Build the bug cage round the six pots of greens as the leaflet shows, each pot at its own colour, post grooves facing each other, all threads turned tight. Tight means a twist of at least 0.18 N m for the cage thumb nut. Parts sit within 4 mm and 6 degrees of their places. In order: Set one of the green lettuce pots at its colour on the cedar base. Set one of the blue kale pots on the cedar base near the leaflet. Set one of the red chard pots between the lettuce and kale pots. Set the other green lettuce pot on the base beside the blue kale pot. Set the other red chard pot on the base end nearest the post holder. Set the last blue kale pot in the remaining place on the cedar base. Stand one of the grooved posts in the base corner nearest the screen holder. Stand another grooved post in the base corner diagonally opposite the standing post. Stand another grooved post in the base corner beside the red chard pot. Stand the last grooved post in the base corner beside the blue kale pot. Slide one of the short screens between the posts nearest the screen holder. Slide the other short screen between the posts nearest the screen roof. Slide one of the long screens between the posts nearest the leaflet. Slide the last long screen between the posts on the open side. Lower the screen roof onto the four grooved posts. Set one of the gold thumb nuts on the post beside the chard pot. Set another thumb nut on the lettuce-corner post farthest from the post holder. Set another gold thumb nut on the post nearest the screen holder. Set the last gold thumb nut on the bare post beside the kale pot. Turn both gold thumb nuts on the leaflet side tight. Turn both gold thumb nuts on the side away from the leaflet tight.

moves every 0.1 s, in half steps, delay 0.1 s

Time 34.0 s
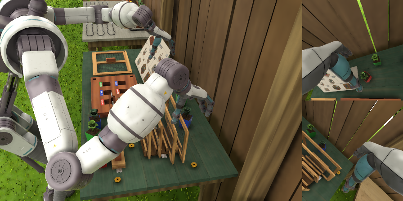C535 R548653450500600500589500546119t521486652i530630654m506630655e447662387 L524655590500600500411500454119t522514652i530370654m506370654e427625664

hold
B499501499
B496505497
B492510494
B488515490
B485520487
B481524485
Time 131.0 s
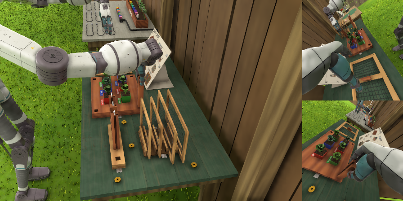C535 R497679558496600496484503599029t521530653i534579655m509580654e415616473 L428663705500600500463500593119t522514652i530370654m506370654e313619721

Rt500493500i500509500m500508500
Rt500492500i500511500m500509500
Rt500496500
Rt500499500
Rt500502500
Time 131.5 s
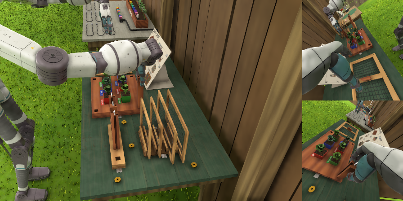C535 R497679558496600496484503599046t522523653i534590655m509590654e415616473 L428663705500600500463500593119t522514652i530370654m506370654e313619721

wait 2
R500474500i499500500
R498444499500502500500t500499500i499502500m500502500
R499416492500504500500e503460475
R494410481499510502500m500502500e499456464
R488420456500524500500
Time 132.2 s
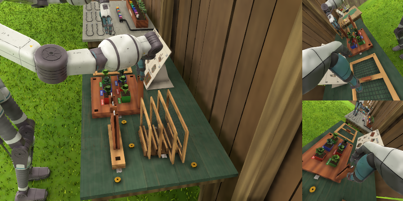C535 R496668557496600496485504599047t522525653i533592655m509591654e416611470 L428663705500600500463500593119t522514652i530370654m506370654e313619721

R482442427498538499500
R477472406500548500500
R477488399500552500500
R476500398500552500500e428484388
R476502401501552498500e425478393
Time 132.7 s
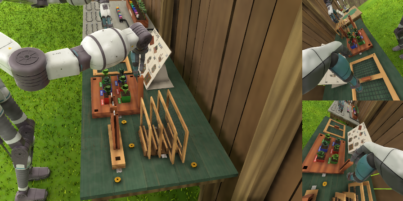C535 R492655538496600496521505598048t522524653i533592655m509592654e404606444 L427663705500600500463500593119t522514652i530370654m506370654e313619721

R473506401501554498500
R473506401500554497500
R475502399500554497500
R475504399501554498500
R475510399501552498500
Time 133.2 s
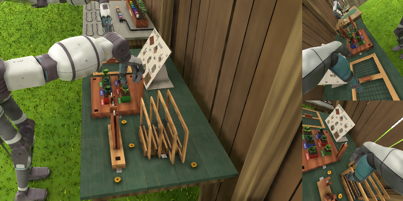C535 R485656511497600498566503575048t522524653i533592655m509592654e383600418 L428663705500600500463500593119t522514652i530370654m506370654e312619721

R476510401500552497500
R475516402498554499500
R477522406501552498500
R481522421501542498500
R485518439498532499500
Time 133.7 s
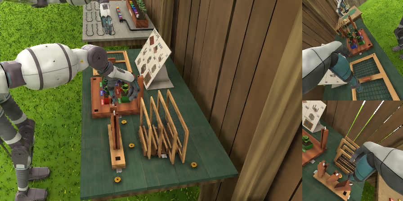C535 R478660484499600501594501534048t522524653i533592655m509592654e363593404 L427663705500600500463500593119t522514652i530370654m506370654e313619721

R494510468498518499500
R499504492
hold
hold
R480500493499498502500
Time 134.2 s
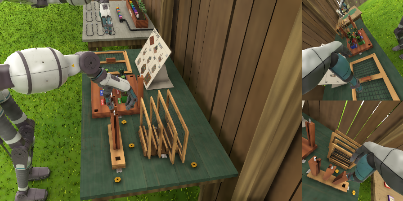C535 R476662476500600501598500519048t522524653i533592655m509592654e359591401 L428663705500600500463500593119t522514652i530370654m506370654e313619721

R464500488499496502500
R472498492
hold
hold
hold
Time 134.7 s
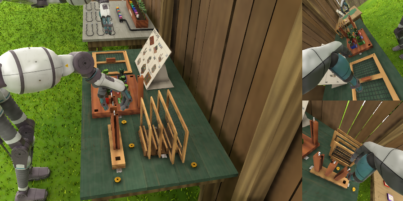C535 R471662474500600500598500521048t522524653i533592655m509592654e355589399 L427663705500600500463500593119t522514652i530370654m506370654e313619721

hold
hold
R498524499
R498548499
R500558500
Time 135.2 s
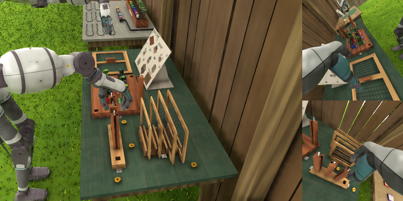C535 R471664474500600500598500521048t522524653i533592655m509592654e355590399 L427663705500600500463500593119t522514652i530370654m506370654e313619721

R502552501
R500546500e506506505
R498536499
R500518500
R497510500498500499500
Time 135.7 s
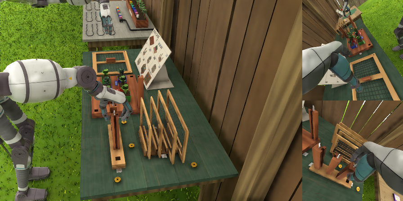C535 R472677474500600500598500521048t522524653i533592655m509592654e357592400 L428662705500600500463500593119t522514652i530370654m506370654e313619721

R500500500
Rt500502500i500498500m500498500
Rt500505500i500495500m500495500
Ri500495500
Rt500504500i500495500m500495500
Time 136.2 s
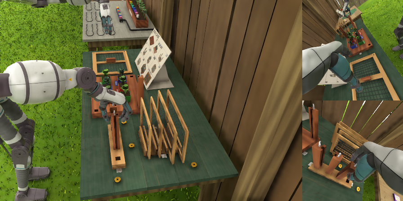C535 R471678474500600499598500521044t522526653i533590655m509590654e357593401 L428663705500600500463500593119t522514652i530370654m506370654e313619721

Rt500504500i500495500m500495500
Ri500495500m500495500
Rt499504500i500495500m500495500
Rt499504500i500495500m500495500
Rt500504500i500494500m500495500
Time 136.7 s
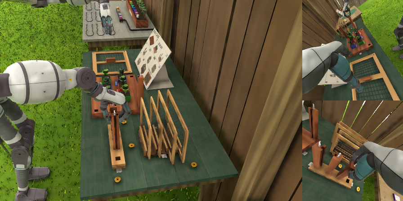C535 R471678474500600499598500521030t522532653i533582655m509582654e357593401 L428663705500600500463500593119t522514652i530370654m506370654e313619721

Rt500500499i500499500m500499500
Rt501507498i500497499m500498499
Rt501514497i499495498m500495498
Rt502519496i499492498m499492497
Ri499492498
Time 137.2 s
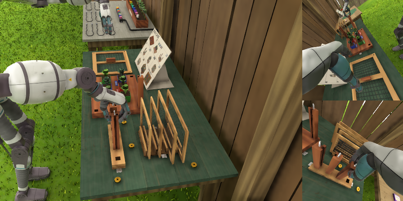C535 R471678474500600499598500521026t521533653i533580655m509580654e357593401 L428663705500600500463500593119t522514652i530370654m506370654e313619721

Ri499490498m499491497
Ri499490497
hold
R500496500
R500478500
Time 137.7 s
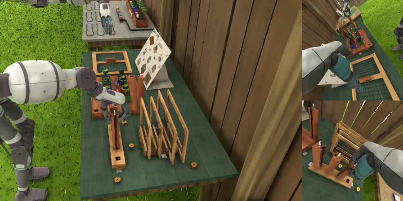C535 R471678474500600499598500521025t522534653i534579655m509579654e357593401 L427663705500600500463500593119t522514652i530370654m506370654e313619721

R500458500
R499440502
R496428505
R493410510
R492396511
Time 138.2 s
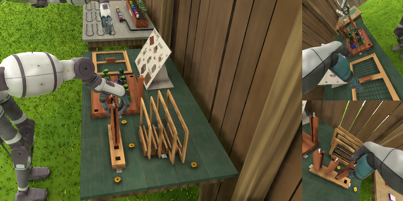C535 R471666474500600499598500521025t522534653i534579655m509579654e355590399 L428663705500600500463500593119t522514652i530370654m506370654e313619721

R489392515
R489392515
R488392516
R489392519
R482398529
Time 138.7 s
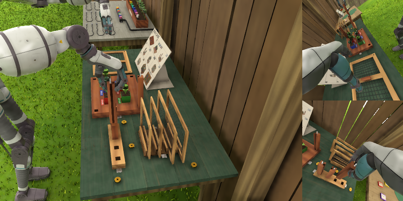C535 R468637478501600499598500521025t522534653i534579655m509579654e353584398 L427663705500600500463500593119t522514652i530370654m506370654e313619721

R473412540e517486507
R458448561
R446484580
R441516588
R442528589
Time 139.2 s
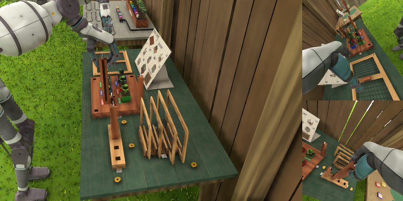C535 R459619492501600499598499520025t522534653i534579655m509579654e357582400 L427663705500600500463500593119t522514652i530370654m506370654e313619721

R445532589
R447534590
R448536588500500503500e552522531
R448536591e560524537
R451534593e567532547
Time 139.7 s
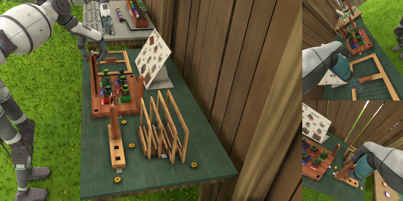C535 R444627516501600500598500520025t522534653i534579655m509579654e368588406 L428663705500600500463500593119t522514652i530370654m506370654e313619721

R456532594e570538556
R460532595e573540566
R460536595e576542576
R462538599499498502500e577546584
R467536600e574546592
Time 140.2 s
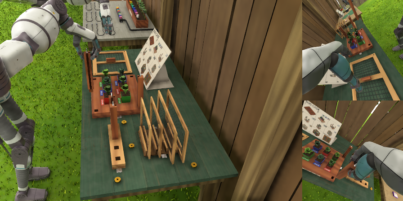C535 R432636542500600500598500520025t522534653i534579655m509579654e387598422 L427663705500600500463499593119t522514652i530370654m506370654e313619721

R471534600t501518495e569544598
R471536600e564544602
R475534601e558542607
R478532601e551540609
R481534603e544538612
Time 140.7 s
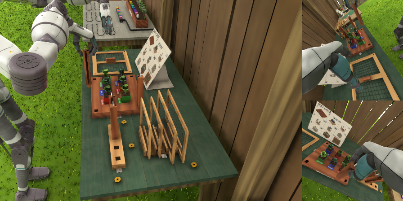C535 R424646569500600500598500521025t521534653i534579655m509579655e406611449 L428663705500600501463499593119t522514652i530370654m506370654e313619721

R483534604e537536612
R486532604e530534611
R487534602e523532611
R487534602e517528609
R490532605e511524607
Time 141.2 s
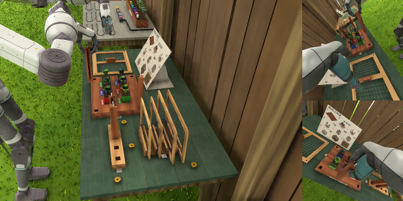C535 R419655597500600499598501521025t521534653i534579655m509579655e416620479 L428663705500600501463499593119t522514652i530370654m506370654e313619721

R493532604e505522605
R492536598e501520600
R495530585e497516582
R497524565e495512561
R498512533
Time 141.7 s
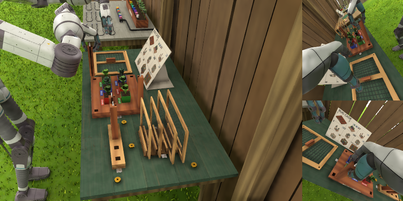C535 R417664624500600499598501521025t521534653i534579655m509579655e417626507 L427663705500600500463500593119t522514652i530370654m506370654e313619721

R500506507
hold
hold
R500500500500502500500
hold
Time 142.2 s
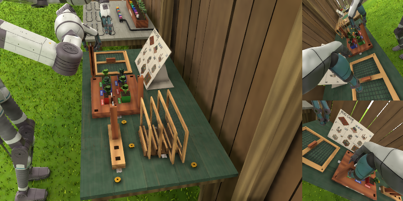C535 R417666629500600500598500521025t521534653i534579655m509579655e416627510 L428663705500600500463500593119t522514652i530370654m506370654e313619721

R502504501
R505512504500502500500
R505518504
R503518502
R503518500
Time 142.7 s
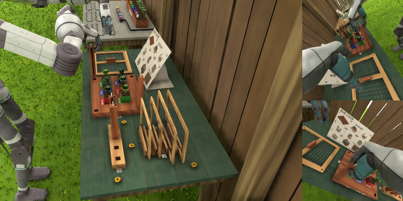C535 R417669629500600500598500519025t521534653i534579655m509579655e416628511 L427663705500600500463500593119t522514652i530370654m506370654e313619721

R500520500
R500520500
R500522500
R500518500e498502499
hold
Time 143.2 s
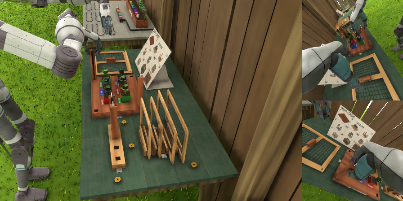C535 R417674629500600500598500519025t521534653i534579655m509579655e415631511 L428663705500600500463500593119t522514652i530370654m506370654e313619721

R500500500
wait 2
Rt501509498i499495499m500496498
Rt500501500i500499500m500499500
Rt500499500i500501500m500501500
hold
Rt500500499i500501500m500501500
Rt500499500i500501500m500501500
Rt500496500i500506500m500505500
Rt500492500i500509500m500509500
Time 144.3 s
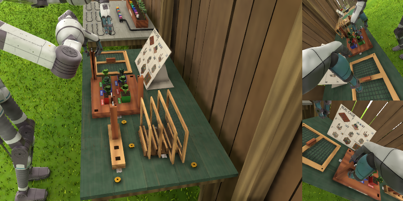C535 R417675629500600500598500519030t521532653i534581655m509582655e415631510 L428663705500600500463500593119t522514652i530370654m506370654e313619721

Rt500494500
Rt500497500
hold
Rt501501500
hold
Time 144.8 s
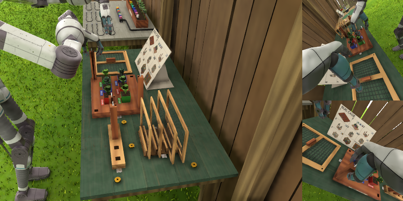C535 R417675629500600500598500519045t521525653i534590655m509590655e415631510 L428663705500600500463500593119t522514652i530370654m506370654e313619721

hold
hold
hold
hold
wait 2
R501472498
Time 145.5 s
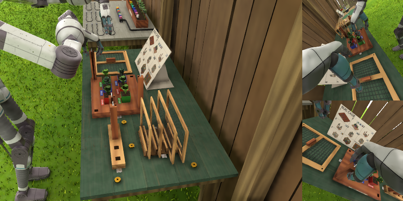C535 R417675629500600500598500519044t522526653i534590655m509590655e415631510 L428663705500600500463500593119t522514652i530370654m506370654e313619721

R502444494t500499500i500501499m500501499
R509428474t500498500i500502499m500502499e516464482
R518434449i500502500m500502500e516464455
R528456421e510474423
R533482405e499484400
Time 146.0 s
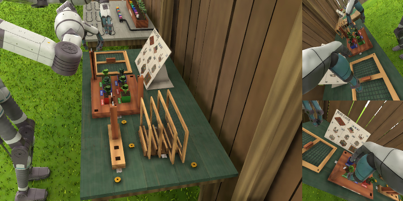C535 R420660622501600500598499519048t521524653i534592654m509592654e417625506 L427663705500600500463500593119t522514652i530370654m506370654e313619721

R535494399e490486391
R536494400e486484391
R533498400e479484390
R533500400e473482391
R536494400e469478393
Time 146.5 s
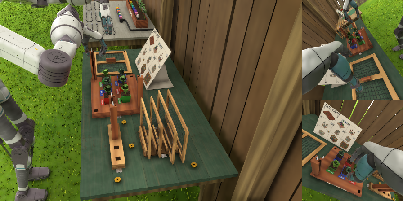C535 R429659594500600500598500520048t521524653i534592655m509593655e415620477 L427663705500600500463500593119t522514652i530370654m506370654e313619721

R536496400e465476395
R535498399e460476396
R536496400e455472400
R536496400e449470403
R533496400e447470407
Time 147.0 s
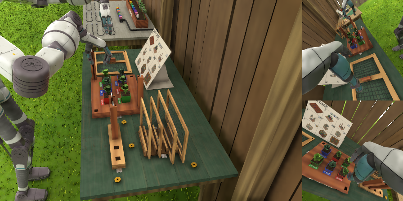C535 R439658567500600500598500520048t521524653i534592655m509593655e404614448 L428663705500600500463500593119t522514652i530370654m506370654e313619721

R533496400e443470411
R535498399e440468416
R536496400e438464422
R535498402e438466429
R536496400e437468434
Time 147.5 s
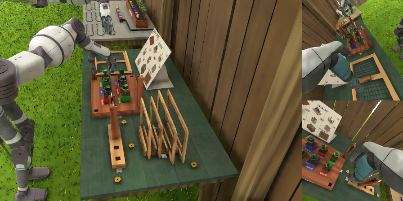C535 R449657540500600499598500520048t521524653i534592655m509593655e389605425 L428663705500600500463500593119t522514652i530370654m506370654e313619721

R536496400501502498500e438466439
R536496400
R536496400
R533494400
R535496399
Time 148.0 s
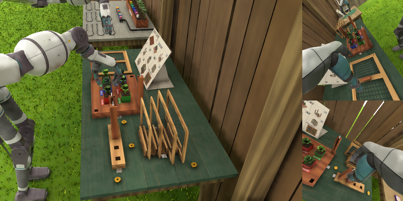C535 R459656512500600500598500519048t521524653i534592655m509593655e372596410 L428663705500600500463500593119t522514652i530370654m506370654e313619721

R536498400
R535500402
R535502402
R536504400501500498500
R536506400
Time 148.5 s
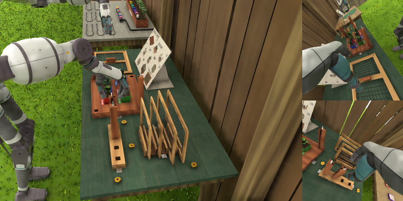C535 R468656485500600500598500519048t521524653i534592655m509593655e359590401 L427663705500600500463500593119t522514652i530370654m506370654e313619721

R535508399
R536510400
R536512400
R535512402
R534512403
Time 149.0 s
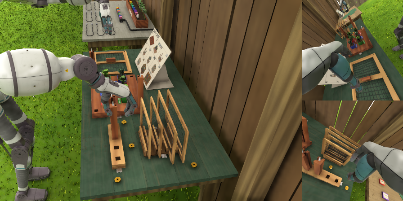C535 R478659457500600500598500519048t521524653i534592655m509593655e352586398 L427663705500600500463500593119t522514652i530370654m506370654e313619721

R529510417e498492499
R521508438
R512504467
hold
hold
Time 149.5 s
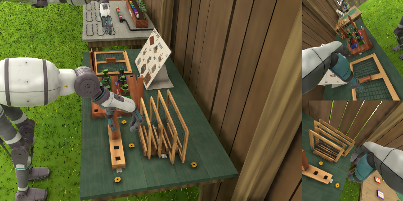C535 R484662441500600500598500519048t521524653i534592655m509593655e352585398 L428663705500600500463500593119t522514652i530370654m506370654e313619721

hold
hold
hold
R493500522
R486500547
R478502568
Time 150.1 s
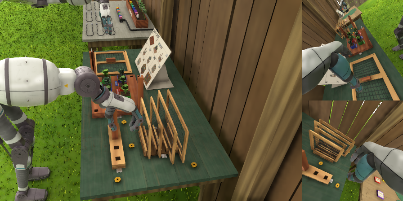C535 R483662443500600500598500519048t521524653i534592655m509593655e352585398 L428663705500600500463500593119t522514652i530370654m506370654e313619721

R472502581500498500500
R471502590
R471502590
R471504590
R471504590
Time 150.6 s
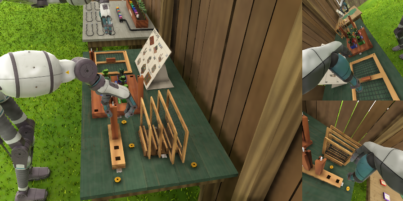C535 R476662464500600500598500520048t521524653i534592655m509593655e353587399 L427663705500600500463500593119t522514652i530370654m506370654e313619721

R472502589
R472502586e528510513
R477502572
R483500554
R492498528
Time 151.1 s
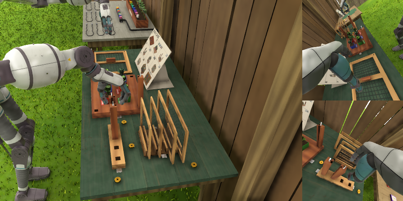C535 R469663487501600500598499520048t521524653i534592655m509593655e360591402 L427663705500600500463500593119t522514652i530370654m506370654e313620721

hold
hold
hold
R502524501499498502500
R502546504
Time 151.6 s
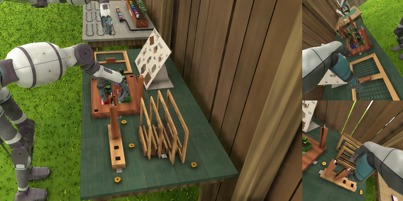C535 R467662491501600500598499520048t521524653i534592655m509593655e361591402 L428663705500600500463500593119t522514652i530370654m506370654e313619721

R502556504
R503550500
R501542498
R498534499
R500520500
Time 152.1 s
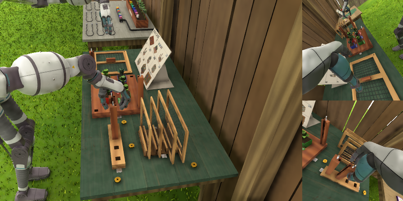C535 R468675491500600500598500521048t521524653i534592655m509593655e363596404 L428663705500600500463500593119t522514652i530370654m506370654e313619721

hold
R499502502502500501500
Rt500502500i500498500m500498500
Rt500505500i500495500m500495500
Rt500505500i500495500m500495500
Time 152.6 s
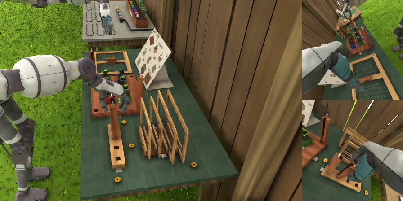C535 R468678492499600500598501521047t521524653i534592655m509592655e363596404 L428663705500600500463500593119t522514652i530370654m506370654e313619721

Rt500504500i500495500m500495500
Rt500504500i500495500m500495500
Ri500495500m500495500
Rt500504500i500495500m500495500
Rt500504500i500495500m500495500
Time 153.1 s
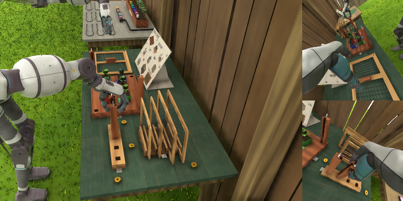C535 R468678491499600500598501521032t522531653i534583655m509584655e363596404 L428663705500600500463500593119t522514652i530370654m506370654e313619721

Rt500504500i500495500m500495500
Rt499500500i500499500m500499500
Rt500507498i499497498m500497498
Rt501514496i499494498m500495497
Rt502519495i499492498m500492497
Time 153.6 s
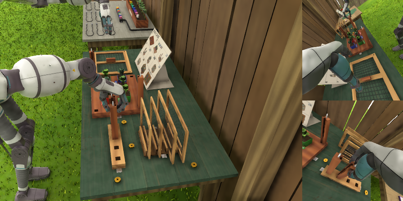C535 R468678491499600500598501521027t521532653i534580655m509580655e363596404 L427663705500600500463500593119t522514652i530370654m506370654e313619721

Rt501517496i499492498
R500498500t501517496i499491498m499492497
hold
hold
R500478500
R500456500
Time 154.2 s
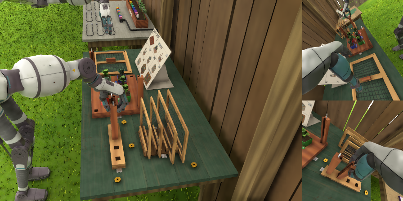C535 R468677491499600500598501521025t521534653i534579655m509580654e363596404 L428663705500600500463500593119t522514652i530370654m506370654e313619721

R497436500
R493426502
R488408506
R482396507e490468493
R478390509e490468493
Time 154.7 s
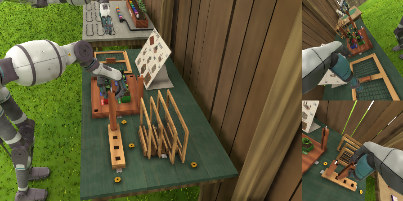C535 R466657492500600500598500521025t521534653i534579655m509580654e361592402 L428663705500600500463500593119t522514652i530370654m506370654e313619721

R478390509e492472494
R476394509e496476495
R475394511e496476495
R457416521
R439442532
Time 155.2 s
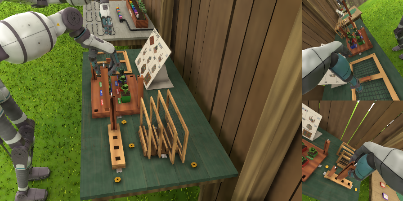C535 R459628495500600500598500520025t521534653i534579655m509580654e359584401 L427663705500600500463500593119t522514652i530370654m506370654e313620721

R426496543
R426542550
R436570557
R449576562
R461578570499498502500
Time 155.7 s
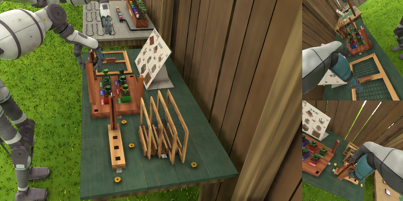C535 R441634508500600500598500520025t521534653i534579655m509580654e357584400 L427663705500600500463500593119t522514652i530370654m506370654e313620721

R470576575
R480572582
R488570583e571552552
R495570585e572554560
R503566584e567558564
